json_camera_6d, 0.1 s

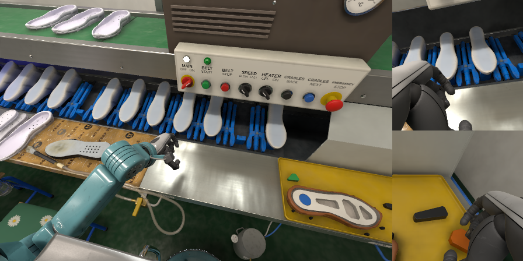R 642 283 471, -9 48 87, 93 -27 25, 29, tips 16 16 107, 16 77 107, 6 43 74. L -58 82 555, 50 52 69, 10 76 -64, 31, tips 16 -15 107, 16 -78 108, 7 -43 74. Base. Head 12 50. Camera 587, 0 -64 -77
{"right": {"position": [0.642, 0.283, 0.471], "rotation": [-0.357, -0.836, 0.416, 0.929, -0.274, 0.247], "gripper": 0.029, "thumb": [0.016, 0.016, 0.107], "index": [0.016, 0.077, 0.107], "middle": [0.006, 0.043, 0.074]}, "left": {"position": [-0.058, 0.082, 0.555], "rotation": [0.861, -0.390, -0.325, 0.102, 0.760, -0.642], "gripper": 0.031, "thumb": [0.016, -0.015, 0.107], "index": [0.016, -0.078, 0.108], "middle": [0.007, -0.043, 0.074]}, "base": [0.000, 0.000, 0.000], "head": [0.211, 0.872]}

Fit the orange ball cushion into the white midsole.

{"right": {"position": [0.679, 0.300, 0.472], "rotation": [-0.431, -0.797, 0.423, 0.898, -0.333, 0.289], "gripper": 0.029, "thumb": [0.016, 0.016, 0.107], "index": [0.016, 0.078, 0.107], "middle": [0.006, 0.043, 0.074]}, "left": {"position": [-0.058, 0.082, 0.555], "rotation": [0.862, -0.390, -0.324, 0.102, 0.760, -0.642], "gripper": 0.031, "thumb": [0.016, -0.015, 0.107], "index": [0.016, -0.078, 0.108], "middle": [0.007, -0.044, 0.073]}, "base": [0.000, 0.000, 0.000], "head": [0.210, 0.871]}
